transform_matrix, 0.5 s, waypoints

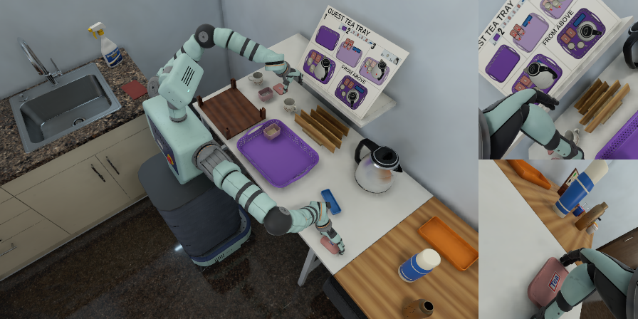R 324 -636 10, 0 -1 -100, 12 -99 1, 81, tips 13 -15 101, 17 94 101, 3 94 103. L 550 -72 352, 0 0 -100, -100 0 0, 80, tips 13 7 104, 18 -86 105, 3 -85 105. Base. Camera -168 -834 1318, 26 50 -83, 82 -56 -8
right matrix: 0.993 0.118 0.000 0.324 0.118 -0.993 -0.013 -0.636 -0.001 0.013 -1.000 0.010; gripper: 0.081; thumb: 0.013 -0.015 0.101; index: 0.017 0.094 0.101; middle: 0.003 0.094 0.103
left matrix: 0.000 -1.000 0.002 0.550 -1.000 0.000 -0.001 -0.072 0.001 -0.002 -1.000 0.352; gripper: 0.080; thumb: 0.013 0.007 0.104; index: 0.018 -0.086 0.105; middle: 0.003 -0.085 0.105
base: 0.000 0.000 0.000

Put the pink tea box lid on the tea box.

right matrix: 0.993 0.119 0.001 0.323 0.119 -0.993 -0.014 -0.635 0.000 0.014 -1.000 0.007; gripper: 0.080; thumb: 0.012 -0.010 0.104; index: 0.017 0.089 0.104; middle: 0.003 0.089 0.105
left matrix: 0.000 -1.000 -0.001 0.550 -1.000 0.000 0.001 -0.072 -0.001 0.001 -1.000 0.352; gripper: 0.079; index: 0.018 -0.085 0.105; middle: 0.003 -0.086 0.105
base: 0.000 0.001 -0.001
